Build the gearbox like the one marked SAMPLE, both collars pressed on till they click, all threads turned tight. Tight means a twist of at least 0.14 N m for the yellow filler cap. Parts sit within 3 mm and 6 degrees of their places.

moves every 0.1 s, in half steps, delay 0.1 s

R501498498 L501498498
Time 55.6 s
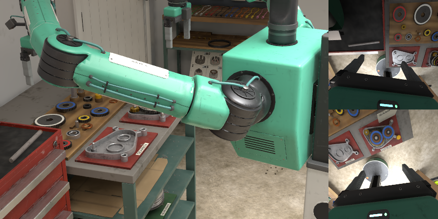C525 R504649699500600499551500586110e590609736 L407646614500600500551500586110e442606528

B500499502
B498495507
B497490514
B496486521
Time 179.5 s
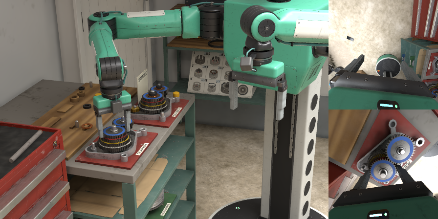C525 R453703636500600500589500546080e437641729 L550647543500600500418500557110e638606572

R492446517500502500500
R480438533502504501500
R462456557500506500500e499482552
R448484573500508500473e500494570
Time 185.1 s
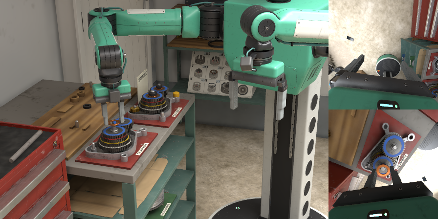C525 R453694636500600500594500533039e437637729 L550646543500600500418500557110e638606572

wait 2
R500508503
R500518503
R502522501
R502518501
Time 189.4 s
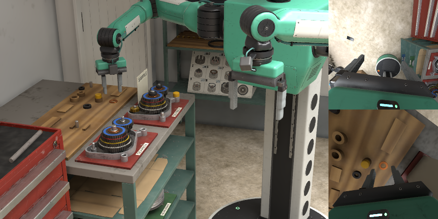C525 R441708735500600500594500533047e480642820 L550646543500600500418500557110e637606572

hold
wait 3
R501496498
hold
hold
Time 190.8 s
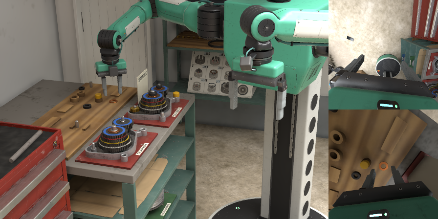C525 R441711735500600500594500533047e480642819 L550646544500600500418500557110e637606572

R504536501
R503526502
R502512501
hold
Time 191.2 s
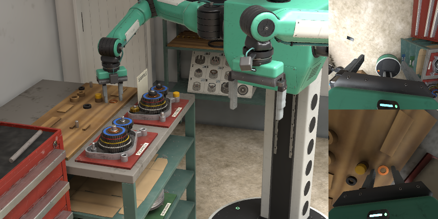C525 R441718735500600500595500533047e478641819 L550646544500600500418500557110e637606572

R503500500
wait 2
R503500500500500500460
R503500500500500500460
R500500500499500502465
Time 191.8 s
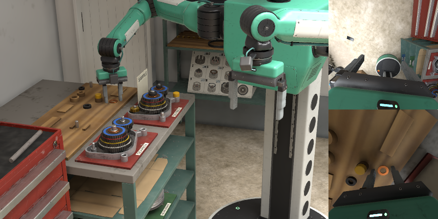C525 R441718735500600500594500533035e478641818 L550646544500600500418500557110e637606572

hold
R503490500e500508497
R504476495e498508499
R508462473e482502487
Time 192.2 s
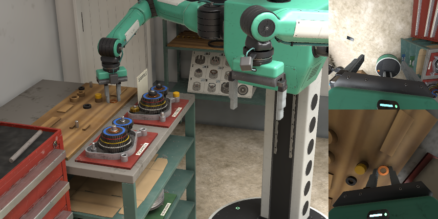C525 R441717735500600500594500533032e478642818 L550646544500600500418500557110e637606572

R516452442e458506466
R521452416
R523462402
R523470400
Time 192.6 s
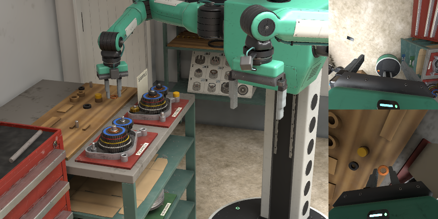C525 R443708723500600500594500533032e471642812 L550646544500600500418500557110e637606572

R524470398
R523470400
R523470400
R525470399
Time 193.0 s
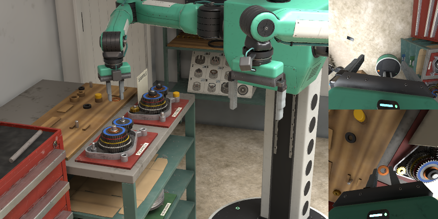C525 R448702701500600500594500533032e454641794 L550646544500600500418500557110e637606572

R525470399
R524470398e455484394
R524470398e461482388
R524472401e469482387
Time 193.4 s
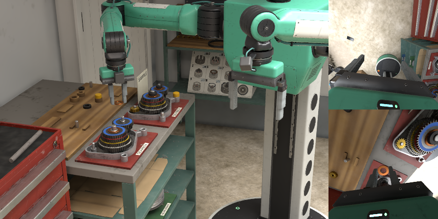C525 R453696678500600500594500533032e443639772 L550646543500600500418500557110e638606572

R523476405e477484393
R520486420
R516504442
R508514466
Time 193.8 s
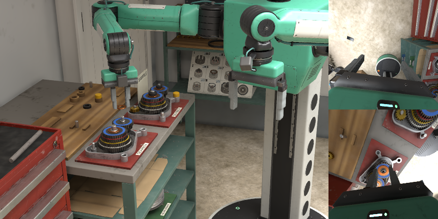C525 R457691658500600501594500533032e438635749 L550647543500600500418500557110e638605572

R504516488
R503510500
hold
hold
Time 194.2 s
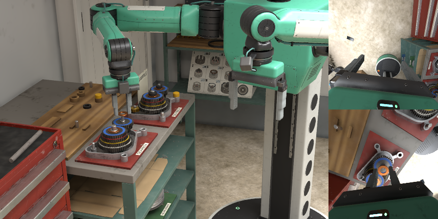C525 R458694653500600501594500533032e437636744 L550647543500600500418500557110e638606571

hold
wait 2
R500498503
hold
hold
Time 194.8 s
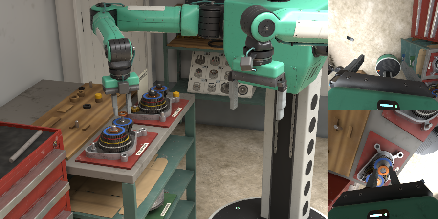C525 R458694653500600500594500533032e437636745 L550646543500600500418500557110e638606572

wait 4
R502508501
R502520501
R502522501
R503520502
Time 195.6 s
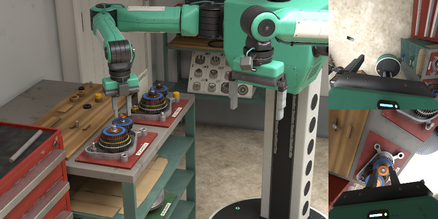C525 R458697653500600500594500533032e437637745 L550646543500600500418500557110e638606572

R503514502
R502510501
R502508501
R502506501
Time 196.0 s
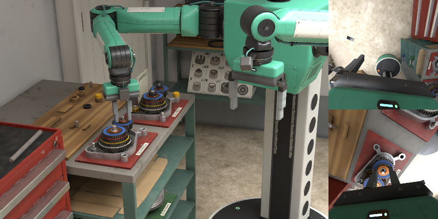C525 R458700653500600500594500533032e437638744 L550646543500600500418500557110e638606572

hold
hold
R502504501500500500510
R502504501500500500508
hold
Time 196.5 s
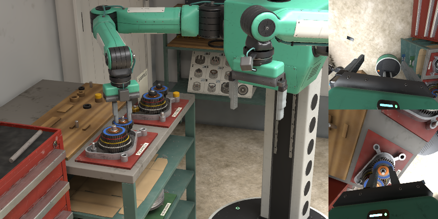C525 R458701653500600500594500533032e437639744 L550646543500600500418500557110e638606571

hold
R500494503
R500478503
R495460516
